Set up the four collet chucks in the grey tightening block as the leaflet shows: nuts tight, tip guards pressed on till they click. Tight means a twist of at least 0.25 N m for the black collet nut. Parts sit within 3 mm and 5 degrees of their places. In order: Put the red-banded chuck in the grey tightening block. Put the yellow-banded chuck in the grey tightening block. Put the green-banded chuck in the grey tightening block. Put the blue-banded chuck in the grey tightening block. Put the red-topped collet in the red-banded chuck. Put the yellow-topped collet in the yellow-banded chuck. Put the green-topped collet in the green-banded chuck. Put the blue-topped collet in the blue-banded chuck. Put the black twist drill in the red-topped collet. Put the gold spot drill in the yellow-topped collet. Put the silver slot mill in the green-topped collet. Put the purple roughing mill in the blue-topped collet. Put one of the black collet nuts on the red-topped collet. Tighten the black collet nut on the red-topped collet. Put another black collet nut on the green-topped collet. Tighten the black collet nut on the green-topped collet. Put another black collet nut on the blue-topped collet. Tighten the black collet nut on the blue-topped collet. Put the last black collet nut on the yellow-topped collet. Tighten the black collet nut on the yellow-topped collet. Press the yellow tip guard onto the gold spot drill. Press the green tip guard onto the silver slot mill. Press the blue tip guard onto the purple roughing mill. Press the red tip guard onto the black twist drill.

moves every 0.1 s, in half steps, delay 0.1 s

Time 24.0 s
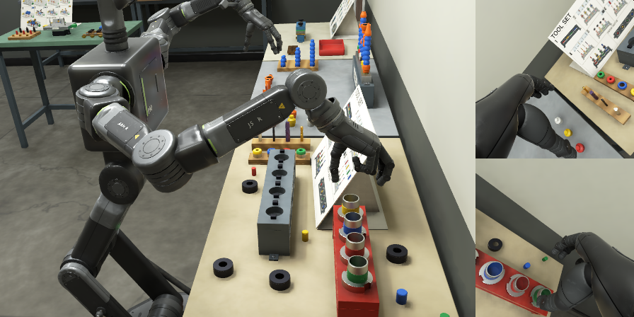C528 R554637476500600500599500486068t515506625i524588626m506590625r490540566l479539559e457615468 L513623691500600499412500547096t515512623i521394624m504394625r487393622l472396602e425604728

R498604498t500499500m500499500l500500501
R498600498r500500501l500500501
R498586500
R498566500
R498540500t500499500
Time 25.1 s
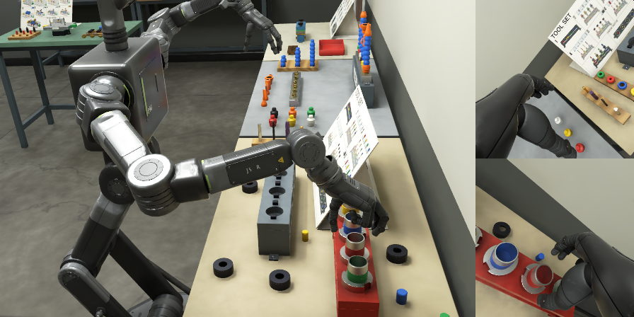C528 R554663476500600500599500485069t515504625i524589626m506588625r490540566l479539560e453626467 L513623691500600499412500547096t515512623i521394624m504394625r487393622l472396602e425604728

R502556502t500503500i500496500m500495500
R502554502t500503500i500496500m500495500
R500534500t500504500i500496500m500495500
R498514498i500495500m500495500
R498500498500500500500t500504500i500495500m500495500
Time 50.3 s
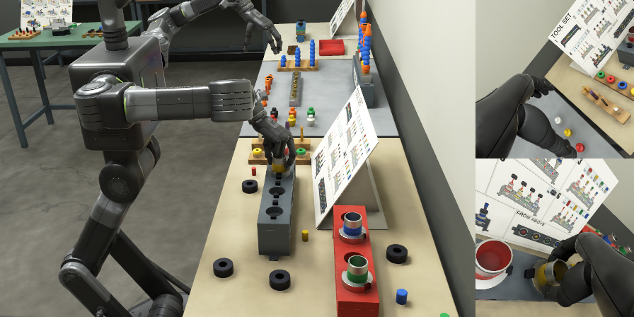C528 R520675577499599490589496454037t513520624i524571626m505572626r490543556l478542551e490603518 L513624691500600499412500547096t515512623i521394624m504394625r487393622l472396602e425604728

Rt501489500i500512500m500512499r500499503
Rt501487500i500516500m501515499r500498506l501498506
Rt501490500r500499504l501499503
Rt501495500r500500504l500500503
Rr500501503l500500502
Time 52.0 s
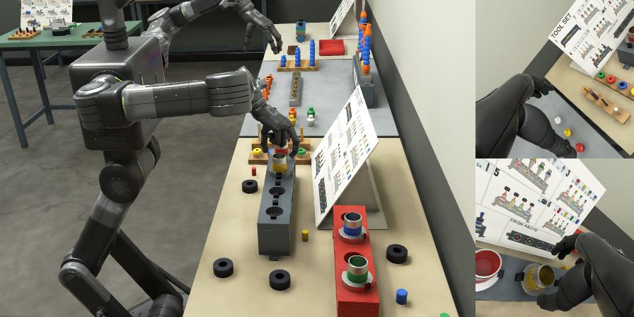C528 R520661575499599489589496455070t515504624i523589625m506589625r490540566l478539560e488595513 L513623691500600499412500547096t515512623i521394624m504394625r487393622l472396602e425604728

R522466408502486500500e459474403
R526486392502482502500e450490394
R529496385502482502500e441500389
R529500385504482501500
R529498387504482499500
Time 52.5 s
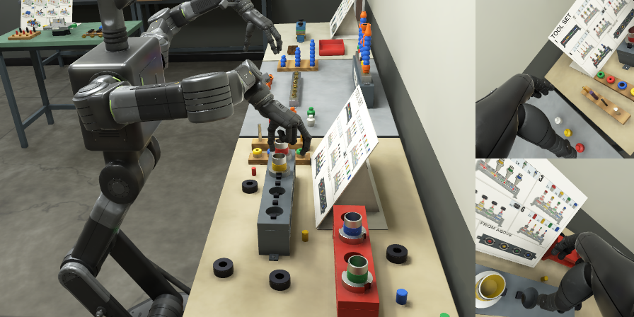C528 R526655552500600491594497467070t515504624i523589625m506589625r490540566l478539560e475593487 L513623690500600499412501547096t515512623i521394624m504394625r487393622l472396602e425604728

R528498389502482500500
R529498387502482500500e428514425
R529500385502482502500e429514435
R529500385504482501500e430514443
R529500385504482499500e435514452
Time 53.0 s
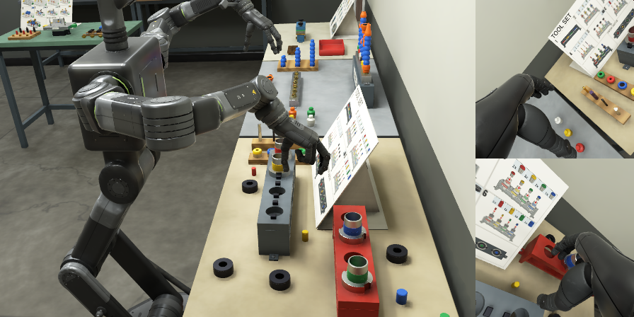C528 R534655524500600494598499482070t515504624i523589625m506589625r490540566l478539560e457597469 L513623691500600499412501547096t515512623i521394624m504394625r487393622l472396602e425604728

R529498385504482499500e442514461
R529498387502482500500e452512470
R529500387502482500500e461514477
R531498385502482500500e472514484
R531498385502482500500e483510490
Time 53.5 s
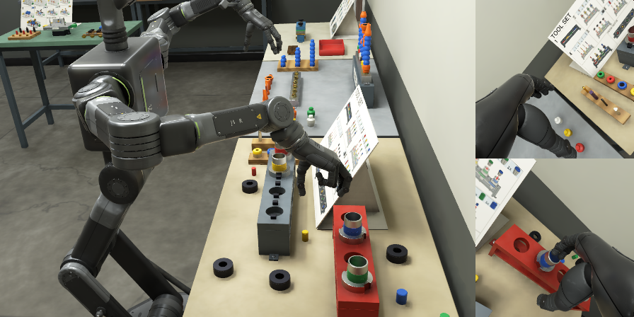C528 R541655497500600497600500498070t515504624i523589625m506589625r490540566l478539560e446600462 L513623691500600499412500547096t515512623i521394624m504394625r487393622l472396602e425604728

R529500385502482500500
R529500387502482500500
R529500387502482502500
R528504393502482502500
R526512406502484500500
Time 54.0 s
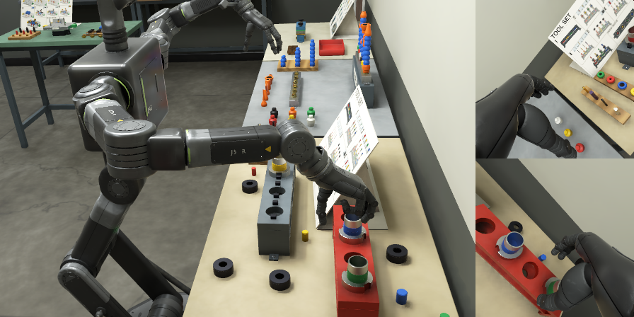C528 R549655466499600500599501514070t515504624i523589625m506589625r490540566l478539560e448604463 L513623690500600499412501547096t515512623i521394624m504394625r487393622l472396602e425604728

R519526429500488500500
R511538458500492498500
R504536481
R499520494
hold
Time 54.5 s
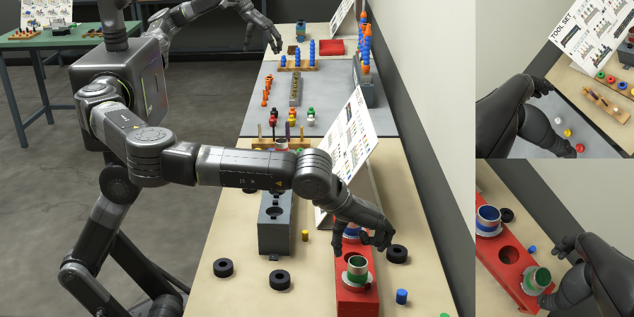C528 R552662456500600500598500521070t515504624i523589625m506589625r490540566l478539560e454609466 L513623690500600499412500547096t515512623i521394624m504394625r487393622l472396602e425604728

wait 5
R500500500
hold
hold
R500498500
hold
R500502500t500504500i500498500m500497500
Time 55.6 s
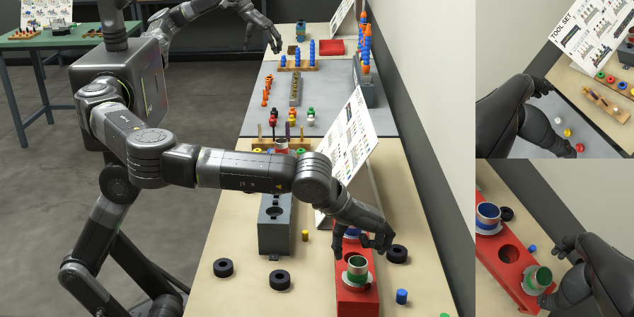C528 R552663456500600500598500520070t515504624i523589625m506589625r490540566l478539560e454610466 L513623691500600499412500547096t515512623i521394624m504394625r487393622l472396602e425604728

R498522500t500506500i500495500m500495500
R498546500m500495500e502512502
R498558500t500505500i500495500m500495500
R498554498t500505500i500495500m500495500
R498534498i500495500m500495500
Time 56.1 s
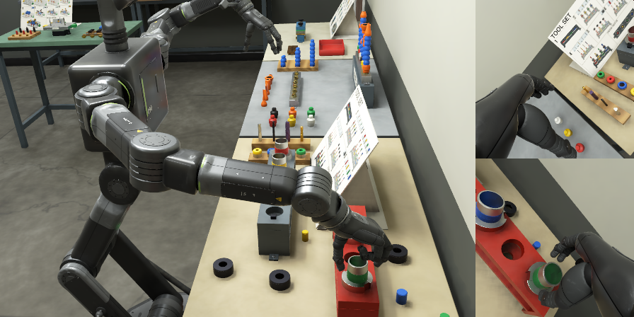C528 R552673456500600500598500521055t515512624i523582625m506582625r490540566l478539560e454613466 L513623691500600499412500547096t515512623i521394624m504394625r487393622l472396602e425605728

Rt500504500i500495500m500495500
R498500500500500500500t500504500i500495500m500495500
R498498500t499504500i500495500m500496500
Rt499504500i500495500m500496500
Rt500504500i500495500m500496500
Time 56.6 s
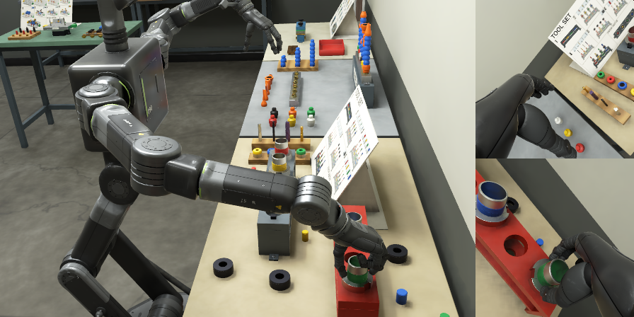C528 R552675456500600500598500521042t515518624i523574625m506574625r490540566l478539560e454614466 L513623691500600499412500547096t515512623i521394624m504394625r487393622l472396602e425605728

R500500500t500504500i500495500m500496500
Rt500504500i500495500m500496500
Rt500499500i501500500m500496500
Rt501506499i500496499m500498499
R498502500t502522495i499489497m500492497r500500498l501501498
Rt503535488i498482494m499485494r500500497
Rt504538486i497480494m499483494r500500497l501500497
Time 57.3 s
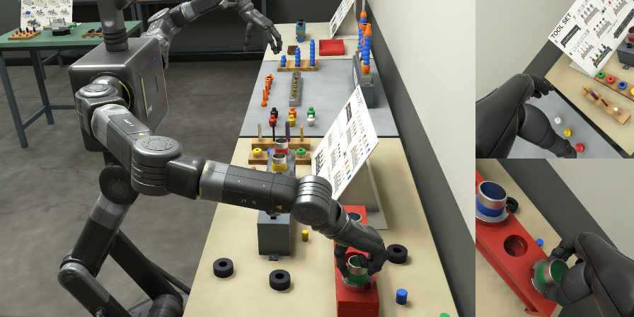C528 R552675456500600500598500521033t515522624i524569625m506570624r490540565l479539559e454614466 L513623691500600499412500547096t515512623i521394624m504394625r487393622l472396602e425604728

R500502498t505538485i497480494m499482493r500500497l501500497
Rt505537486r500500497
R500504498r500500497l500500498
Rr500500497l500500498
hold
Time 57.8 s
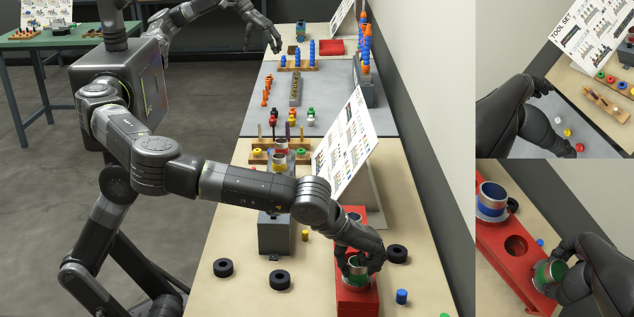C528 R552675456500600500598500521031t514523624i524568625m505569624r490540560l479539555e454614466 L512623691500600499412501547096t515512623i521394624m504394625r487393622l472396602e425604728

Rt506538485r500501497l500501498
hold
hold
R500500498r500501499l500501499
R500496498
R500492498
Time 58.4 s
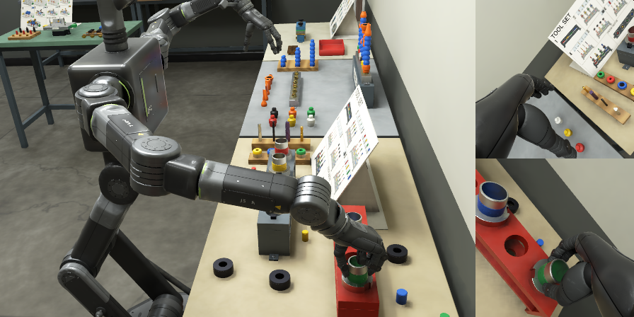C528 R552675456500600500598500521031t514523624i524568625m505569624r490541557l478541552e454614466 L513623691500600499412500547096t515512623i521394624m504394625r487393622l472396602e425605728

R500490498r500501499l500501499
R500486498
R500482498
R500478500
R500472502
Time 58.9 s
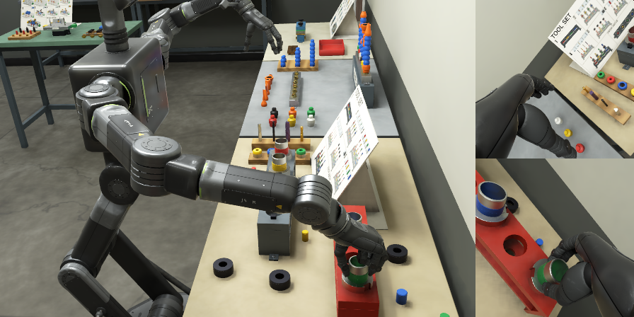C528 R552674456500600500598500521031t516523624i524569625m505569625r490542556l478542551e454614466 L513623690500600500412500547096t515512623i521394624m504394625r487393622l472396602e425605728

R499464504
R496458503
R498440502
R498428502t503537486i497479493m501482493r499501500
R501418504
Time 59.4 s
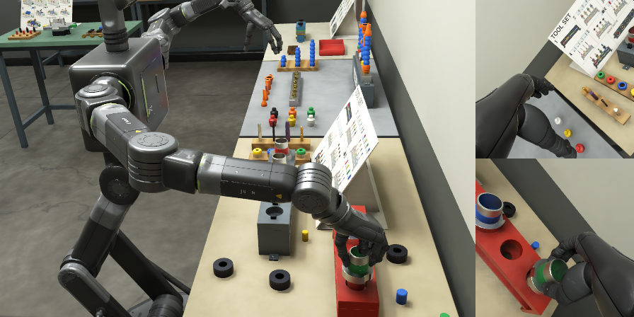C528 R552664456500600500598500521031t516523624i524569625m505569625r490542556l478542551e453610465 L513623690500600500412500547096t515512623i521394624m504394625r487393622l472396602e425604728

R498416502
R499412504e503460504
R495418507 Le498496500
R490432517500504500500
R486448532500506500500
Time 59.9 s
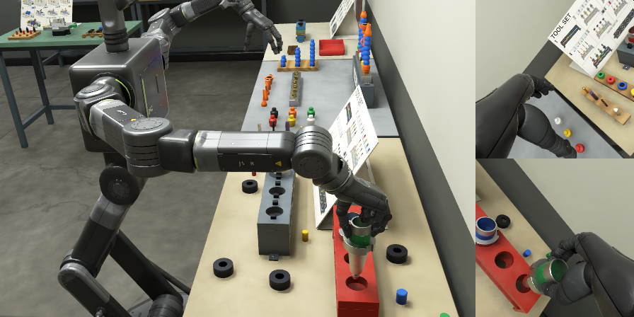C528 R551647457500600500598500520031t516523624i524569625m506569625r490543556l478542551e452601465 L513623690500600499412500547096t515512623i521394624m504394625r487393622l472396602e424604728

R480470549500510500500
R474484562500512500500
R468490579500516500500
R465490589500518500500
R461490602500520500500
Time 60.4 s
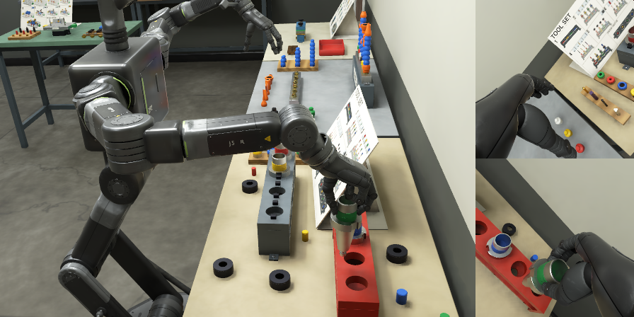C528 R546645473500600500600500508031t515523624i524569625m506569625r490543556l478542551e444599461 L513623690500600500412500547096t515512623i521394624m504394625r487393622l472396602e424604728

R458492608502522500500
R458492610502524500500
R458492608502524500500
R456492611500524502500e518478512
R456492609500524502500e529474518
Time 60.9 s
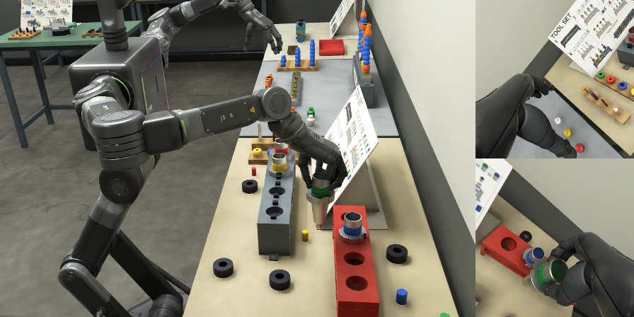C528 R536645499500600500599500489031t516523624i524569625m506569625r490543556l478542551e443596461 L513623690500600500412500547096t515512623i521394624m504394625r487393622l472396602e425604728

R456492611500524502500e539478523
R458492608502524500500e549476532
R458494608502522500500e556474539
R458494606500522500500e563472548
R459494602500522500500e568472558
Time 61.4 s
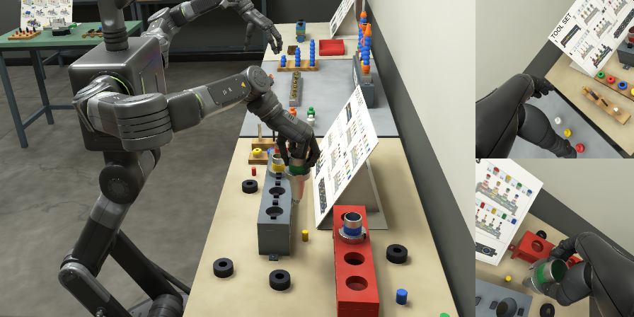C528 R526646526500600500595500470031t516523624i524569625m506569625r490543556l478542551e455590469 L513623691500600499412500547096t515512623i521394624m504394625r487393622l472396602e425604728

R462492596500522500500e567472562
R467492583500518502500e558476561
R471492572500516502500e552482558
R475494558500512500500e541486551
R480494545502510500500e532488544
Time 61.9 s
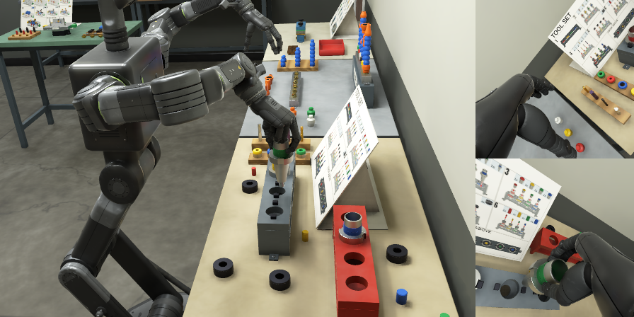C528 R518646547500600500590500456031t516523624i524569625m506569625r490543556l478542551e469585484 L513624691500600499412500547096t515512623i521394624m504394625r487393622l472396602e425604728

R486498528502506500500e520494530
R490500517502504500500e515500520
R493502507500502500500e508498511
Re503496506
hold
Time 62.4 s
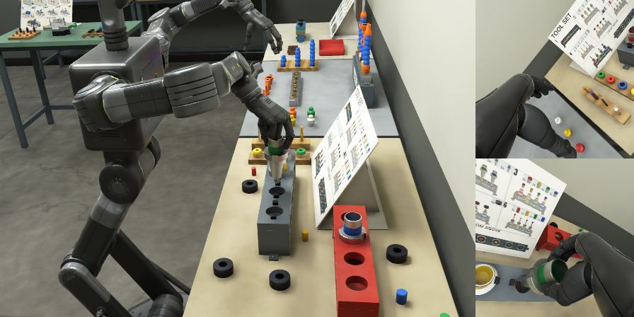C528 R516648552500600500588500453031t516523624i524569625m506569625r490543556l478542551e473585488 L513624691500600499412500547096t515512623i521394624m504394625r487393622l472396602e425604728

hold
hold
hold
hold
R496490497
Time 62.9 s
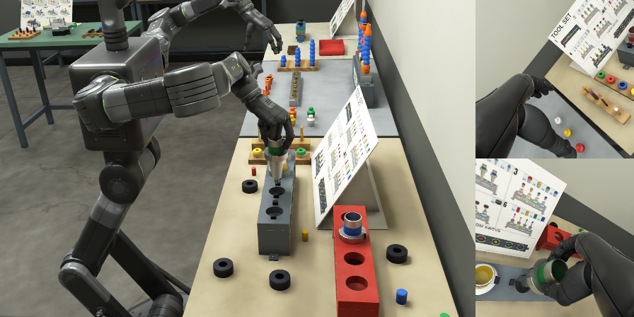C528 R516648552500600500588500453031t516523624i524569625m506569625r490543556l478542551e473585488 L513624691500600499412500547096t515512623i521394624m504394625r487393622l472396602e425604728

hold
hold
hold
R498516498496498501500
R498544500492496501500t502537486m500482492
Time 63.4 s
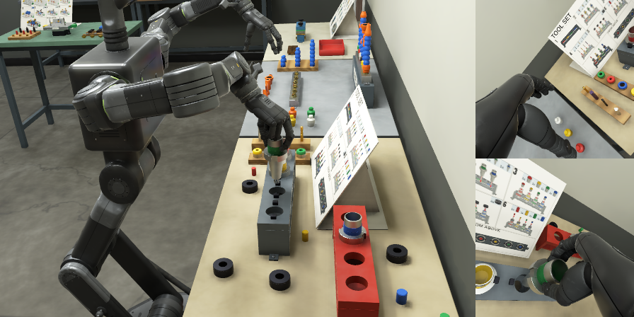C528 R516649551500600499588500453031t516523624i524569625m506569625r490543556l478542551e473585488 L513623691500600499412500547096t515512623i521394624m504394625r487393622l472396602e425604728

R498574500488496502500e527532525
R498582502490496499500e528536529
R498576500492498499500e525540525
R498556500e516532512
R498526498e507516505
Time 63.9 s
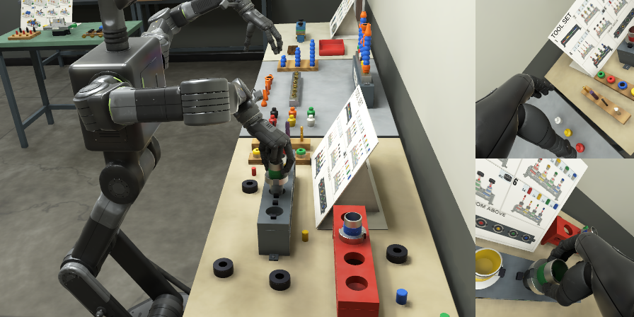C528 R516668552499600492589497455031t514523624i525568625m507569625r490543556l478542551e479595493 L513623691500600499412500547096t515512623i521394624m504394625r487393622l472396602e425604728

R496506499e503504504
Re500496502
hold
Rt504537485
R498494498502500500500
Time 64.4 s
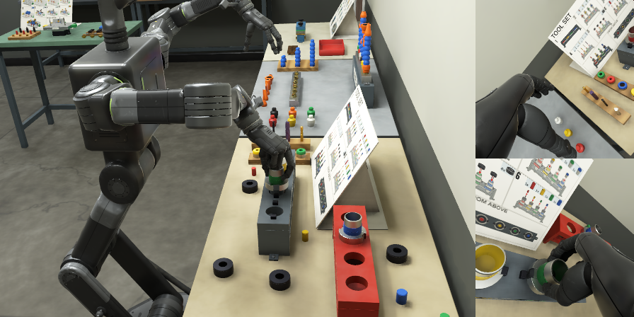C528 R516670552499600492589497455031t514523624i525568625m507569625r490543556l478542551e479596493 L513624691500600499412500547096t515512623i521394624m504394625r487393622l472396602e425604728

R498496498504504497500
R497500496504506497500
R498504498
R498506498
R498508500
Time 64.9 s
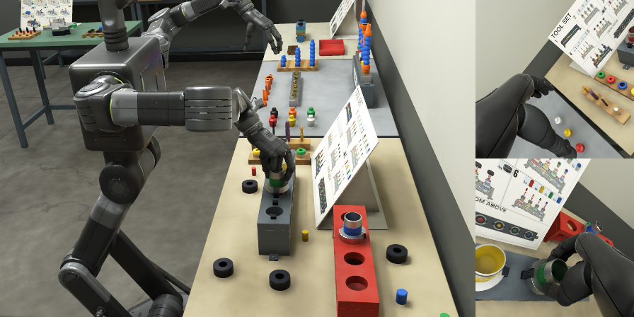C528 R516672552500600494588497453031t514523624i525568625m507569625r490543556l478542551e480598493 L513623691500600499412500547096t515512623i521394624m504394625r487393622l472396602e425604728

R498506498
R498506498t505537486i496479493
R498500498
hold
hold
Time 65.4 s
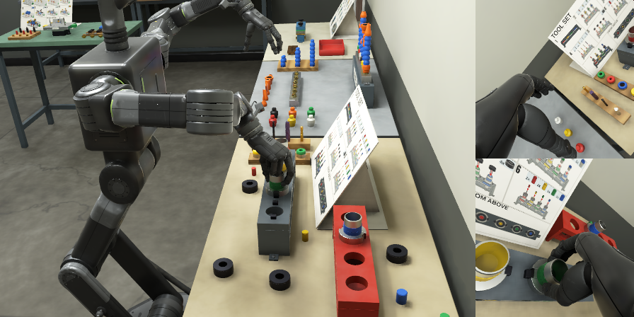C528 R516675552500600494588497453031t515523624i524569625m507569625r490543556l478542551e480599493 L513623691500600499412500547096t515512623i521394624m504394625r487393622l472396602e425604728

hold
R498492498
hold
hold
hold
R498492498
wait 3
R498498498t504527492i497485496m500487495
R498500498t501508499i499496499m500496499
R498502498t500499500i500501500m500501500
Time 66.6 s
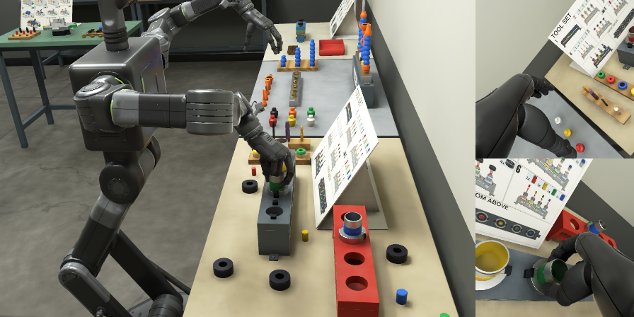C528 R516675552500600494588497453032t515522624i524569626m507569625r490543556l478542551e480599493 L513623691500600499412500547096t515512623i521394624m504394625r487393622l472396602e425604728

Rt500499500i500501500m500501500
Rt500499500i500502500m500502500
Rt500498500i500502500m500502500
Rt500494500i500506500m500506500r500499502l500499501
Rt501489499i500511499m500511499r500497503l500498504
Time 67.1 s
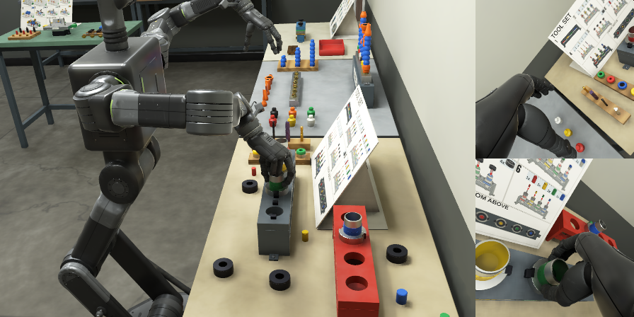C528 R516675552500600494588497453041t515518625i524574626m506574626r490543557l478542551e480600493 L513623691500600499412500547096t515512623i521394624m504394625r487393622l472396602e425604728

Rt500487500i500514500m500514500r500498506l501498506
Rt500489500i500512500m500513500r500500504l501499504
Rt500494500m500506500r500500503
Rm500502500r500500502l500500502
Rr500500502
